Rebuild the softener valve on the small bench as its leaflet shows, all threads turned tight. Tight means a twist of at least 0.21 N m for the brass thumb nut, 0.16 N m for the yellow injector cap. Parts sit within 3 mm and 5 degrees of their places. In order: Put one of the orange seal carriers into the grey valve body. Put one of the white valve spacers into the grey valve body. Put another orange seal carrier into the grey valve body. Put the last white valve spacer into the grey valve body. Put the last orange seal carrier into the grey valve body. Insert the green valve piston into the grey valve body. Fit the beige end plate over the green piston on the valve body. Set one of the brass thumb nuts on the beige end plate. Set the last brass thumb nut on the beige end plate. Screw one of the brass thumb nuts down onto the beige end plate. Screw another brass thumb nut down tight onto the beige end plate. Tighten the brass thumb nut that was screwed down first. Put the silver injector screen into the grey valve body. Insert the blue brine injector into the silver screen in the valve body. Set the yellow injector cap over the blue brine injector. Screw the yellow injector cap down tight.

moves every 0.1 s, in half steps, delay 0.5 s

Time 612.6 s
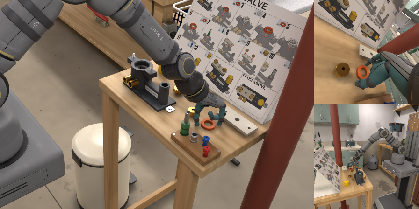C538 R548653436500600500599500512033t513508604i513571605m505537562e467553415

Rt500506500i500494500m500500499
Rt500510499i501491499m500500497
Rt500512499i501490499
R500498500t501512498i501490498m500500497
R497488503t501512498m500500497
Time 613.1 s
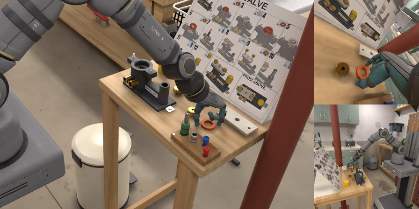C538 R548653436500600500599500512027t513512605i513565605m505537562e467553415

R490476509503498499500i501490498
R472456525506494500500i501489498m500500497
R453442541508488501500
R433432557509484504500
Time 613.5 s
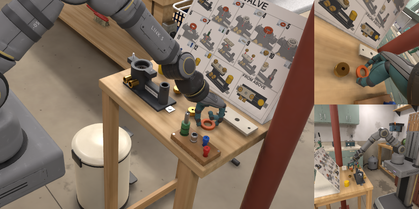C538 R548653436500600500599500512023t513514605i513562605m505537560e467553415

R420428567511484505500m500500498
R413430574513484505500
R409434579513482505500
R405438582513482505500m500501498e448464468
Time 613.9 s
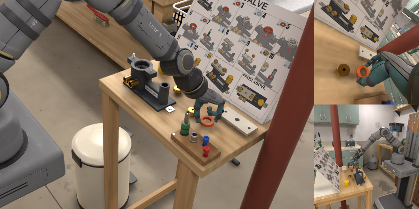C538 R545648439500600502599500513023t513515604i513563605m505537556e463548413

R405442582513482505500
R403450583513482505500
R403460583513482505500
R407478578511482505500
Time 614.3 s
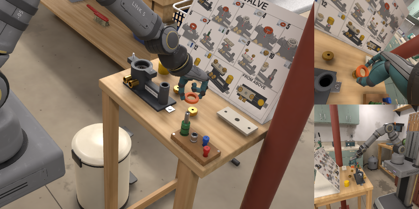C538 R534638448498600507598501521023t513515604i513563605m505537554e456541409

R419498570511482505500
R442518550512484503500
R468528530512486503500
R486524512507490503500
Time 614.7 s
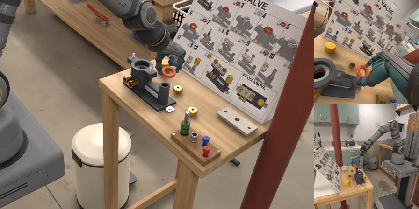C538 R517628463494599514595501532023t513515604i513563605m505538552e447536405

hold
R500504500502498501500
hold
hold
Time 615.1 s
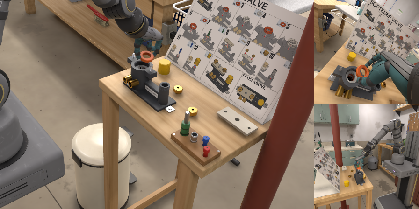C538 R502627476490597521590500543023t513515604i513563605m505538552e443535406

hold
hold
hold
R503500499
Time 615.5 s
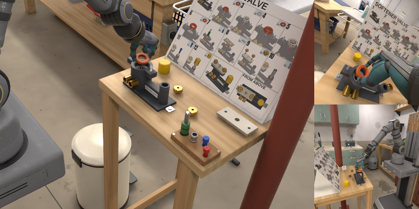C538 R501629477488597523589500546023t513515604i513563605m505538552e445535406

hold
hold
R503500499
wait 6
R501508498
R502516496
R502522496
R501520498
hold
hold
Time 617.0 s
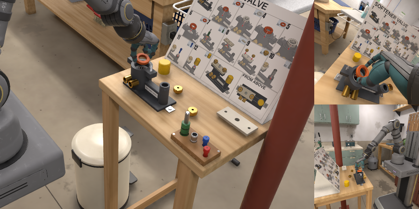C538 R501629477488597523589500546023t513515604i513563605m505538552e445535406

hold
Rt501508499i501492499
Rt500503500i500497500
Rt500499500i500501500
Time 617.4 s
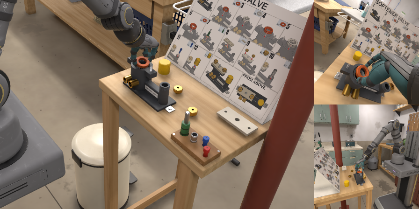C538 R501633476488597523589500545023t513515604i513563605m505538552e445536408

Rt500498500i500501500
Rt500498500i500501500
Rt500497500i500502500
Rt500494500i500505500m500500502
Rt500494500m500499505
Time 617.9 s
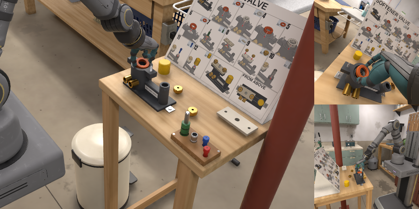C538 R501633476488597523589500546024t513515604i513564605m505538552e445536408

Rt499494500
Rt500498500m500500505
Rm500500505
Rt500501500
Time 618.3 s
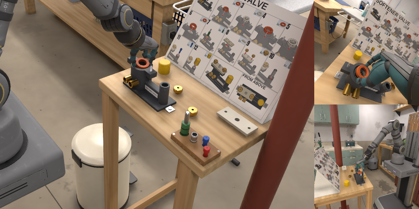C538 R501633476488597523589500546028t513512604i513567605m505538553e445536408

Rm500500503
hold
hold
R506490492498498499500t500506500i500494500
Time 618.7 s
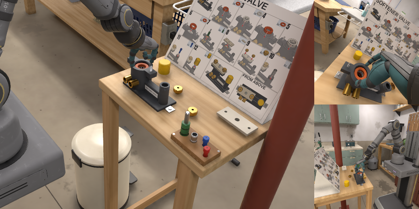C538 R501633476488597523589500546034t513507604i513570605m505537559e445536408

R512478481t500511500i500489500
R527470455494494498500t500505500i500495500
R541470428492492494500t501517497i502483497m500500498
R556474402490490494500t500502500i500497500m500499500
R563480385488490493500t499502500i499499500
R570486378488488493500t500509498i500491498m500499500
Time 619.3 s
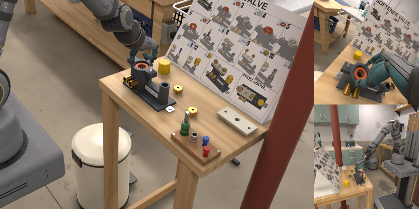C538 R501633476488597523589500546032t513509604i513569605m505537562e445536408

R572492374488488493500t500499500i500502500m500500501
R572496374488488493500t500498501
R572500374488488493500
R567506381488488493500
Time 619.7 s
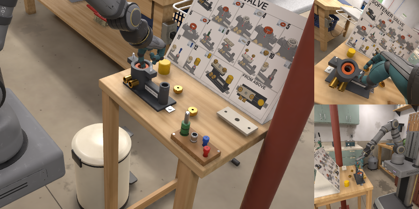C538 R508628464491598517587499550013t513521604i513556605m505536561e449534394

R560508393488488493500t500499500
R545512417488490493500
R532514444488490493500
R517512470492494494500
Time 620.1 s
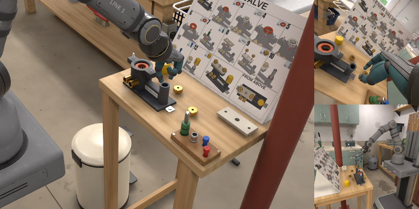C538 R520626442494599510583499556013t513521604i513557605m505536562e453535379

hold
hold
hold
hold
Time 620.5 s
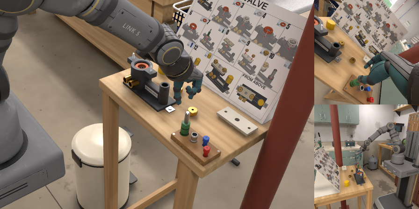C538 R529627426497600504579500561015t513520605i513559605m505536563e456538371

hold
hold
R501498503
hold
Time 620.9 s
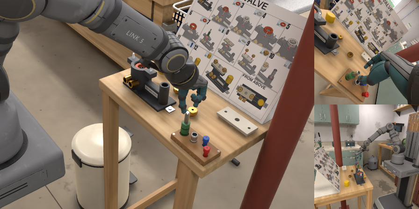C538 R531629422500600500577500563015t513520604i513559605m505536563e457539370

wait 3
R500500500
hold
hold
R497516501
R494532504
R494542504
R497540501
R500528500
hold
hold
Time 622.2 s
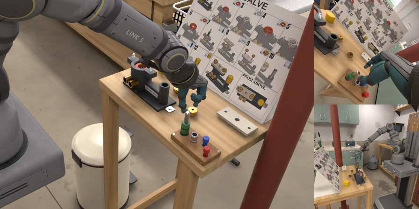C538 R531629423500600500577500563015t513520604i513559605m505536563e457539370

hold
hold
Rt500505500i499497500
hold
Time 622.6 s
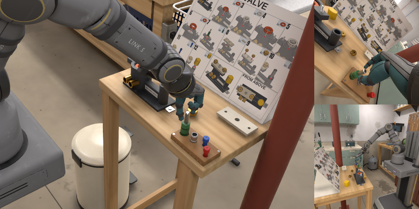C538 R530636423500600500577500563015t513520604i513559605m505536563e460541371

Rt500505500i500497500
Rt500504500i500496500
Rt500504500
Rt500504500i500496500
Rt500504500i501496500
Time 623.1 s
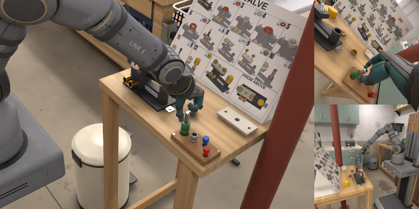C538 R530636423500600500577500563011t513523604i512557605m505536563e460541371

Rt500504500
Ri500496500
Rt500503499i500498499m500500499
Rt501507498i501494498m500500498
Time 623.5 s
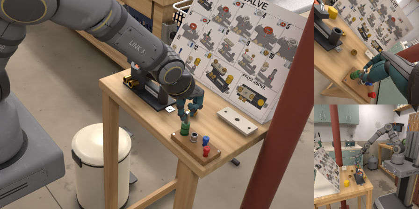C538 R530636423500600500577500563006t513527604i513554605m505536563e460541371

Rt501508497i501493498m500500497
R500492500t501508497i501492498
R500478500m500500497
R495458511
